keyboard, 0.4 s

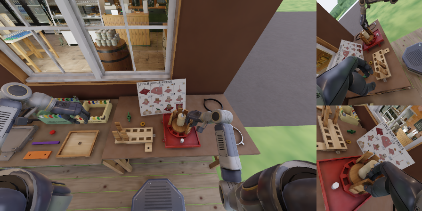R 208 602 356, 3 100 3, -63 0 78, 5, tips 16 37 125, 24 57 125, 7 57 126, -10 43 56, -22 42 51. L -395 468 292, 0 100 0, -96 -1 -28, 21, tips 15 -28 124, 24 -65 125, 6 -65 125, -10 -41 66, -21 -39 59. Base. Camera 800, 0 76 65, 100 0 0

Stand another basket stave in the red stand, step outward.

R> f9 x5
